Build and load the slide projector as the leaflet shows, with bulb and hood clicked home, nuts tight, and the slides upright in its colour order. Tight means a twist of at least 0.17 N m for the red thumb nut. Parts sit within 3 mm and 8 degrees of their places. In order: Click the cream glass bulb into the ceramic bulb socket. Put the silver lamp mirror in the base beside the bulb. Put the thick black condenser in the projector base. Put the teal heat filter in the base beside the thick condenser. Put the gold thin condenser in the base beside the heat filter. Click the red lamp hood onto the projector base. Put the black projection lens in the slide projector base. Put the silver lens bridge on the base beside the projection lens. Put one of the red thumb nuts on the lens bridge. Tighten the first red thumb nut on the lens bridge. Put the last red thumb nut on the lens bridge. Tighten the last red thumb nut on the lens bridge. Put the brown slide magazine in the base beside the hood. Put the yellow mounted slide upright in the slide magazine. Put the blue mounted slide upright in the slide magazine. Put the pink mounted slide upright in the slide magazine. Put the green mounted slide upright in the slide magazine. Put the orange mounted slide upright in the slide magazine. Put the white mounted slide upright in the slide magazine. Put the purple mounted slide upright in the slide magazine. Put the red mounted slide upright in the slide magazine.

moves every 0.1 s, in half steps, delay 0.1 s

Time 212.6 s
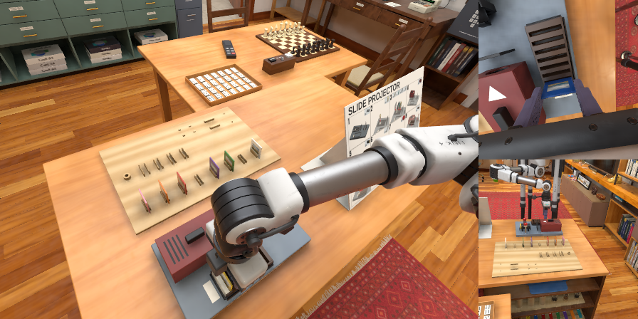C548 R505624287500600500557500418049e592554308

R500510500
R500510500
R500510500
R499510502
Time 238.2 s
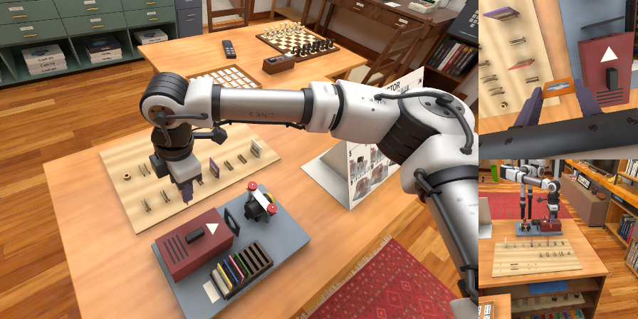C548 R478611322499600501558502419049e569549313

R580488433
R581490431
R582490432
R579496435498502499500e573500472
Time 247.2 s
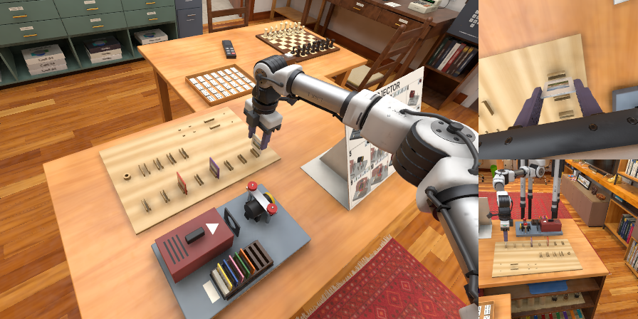C548 R522625382500600501558501419049e579560312

R495438427
R495446410
R493458400
R493468395e555484477
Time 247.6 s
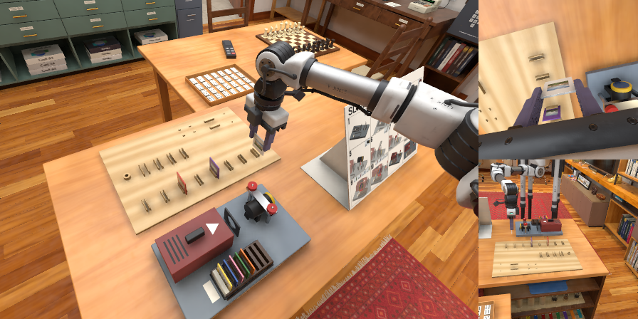C548 R521613366500600501558501419049e590552309

R492476394
R492480393
R492484390
R492486390
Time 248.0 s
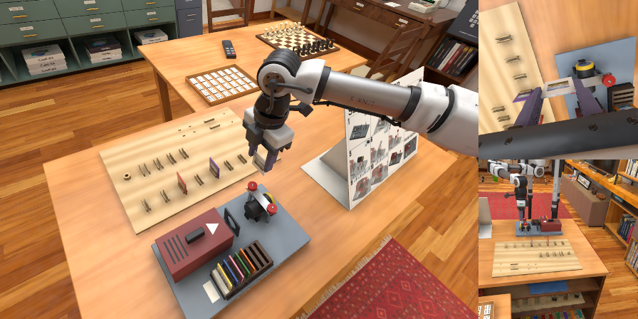C548 R520608343500600501558501419049e601548304

R492490390
R492494390
R492500390
R492510393
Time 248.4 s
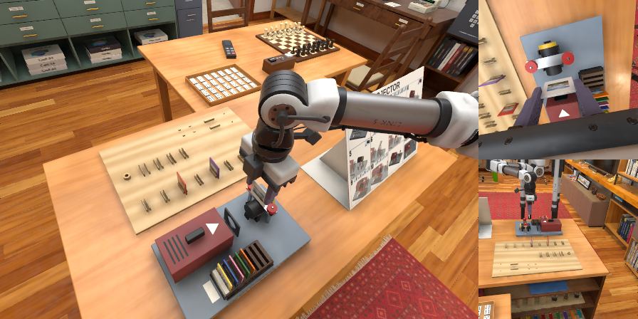C548 R518606319501600501558501419049e606545300

R493520400
R494534416
R494546434
R494550459
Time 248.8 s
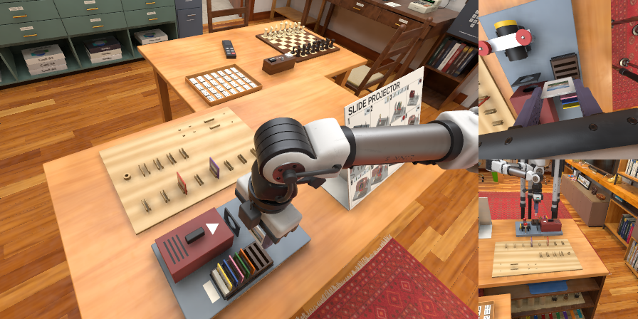C548 R517611299501600501558500419049e607545300

R498546479
R500538491
R501526498
R500514500
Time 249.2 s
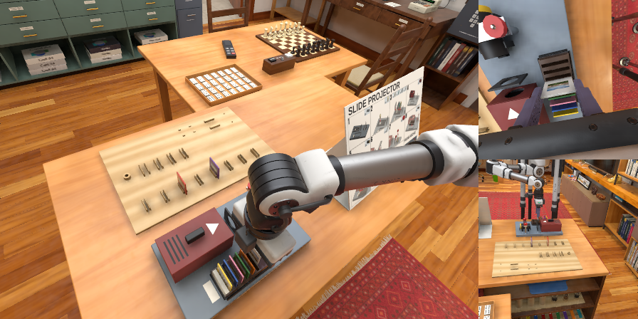C548 R516621295501600500558500419049e606549301

hold
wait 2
R500502500
R498506499502502501500
R496508498e499514502
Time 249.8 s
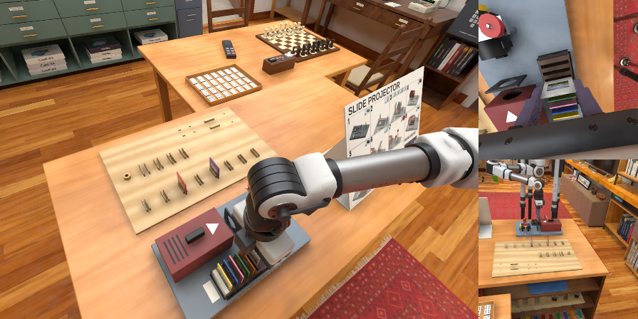C548 R516622295501600501558500419049e605550301

R498510499e499514502
R500512500
R500512500
R500510500
